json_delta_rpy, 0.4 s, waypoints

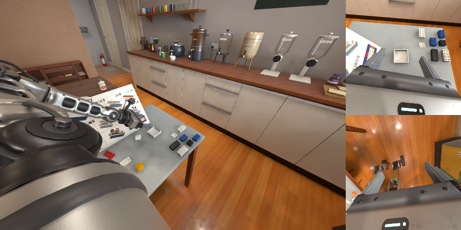R 271 -260 261, 0 0 -100, 0 -100 0, 110. L 343 529 149, 76 1 -64, -8 -99 -12, 92. Base. Head 45 38. Camera 101 61 581, 56 56 -61, 71 -71 0

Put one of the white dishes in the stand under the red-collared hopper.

{"right": {"position": {"x": 0.0, "y": -0.2, "z": -0.8}, "rotation": {"roll": 0.0, "pitch": 0.1, "yaw": 0.0}}, "left": {"position": {"x": -6.0, "y": 3.5, "z": -68.1}, "rotation": {"roll": -7.4, "pitch": -7.8, "yaw": 10.5}}, "base": {"forward": -0.2, "left": 0.0, "turn_left": 0.0}}
